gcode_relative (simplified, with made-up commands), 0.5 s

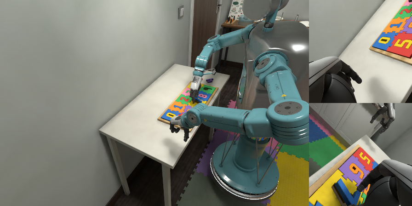R 394 1 51, 1 3 -100, 24 97 3, 18, tips 15 24 125, 15 69 125, 6 44 72. L 412 379 107, 0 1 -100, -88 48 0, 42, tips 15 -8 124, 15 -86 126, 6 -44 74. Base. Camera 285 982 766, 29 -74 -61, -95 -31 -7

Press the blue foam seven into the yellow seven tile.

T1 G91 G1 X0.1 Y1.0 Z-11.6 A-0.9 B1.8 C-0.1 S15.6
T2 G91 G1 X0.0 Y0.0 Z0.0 A0.0 B0.0 C0.0 S41.6
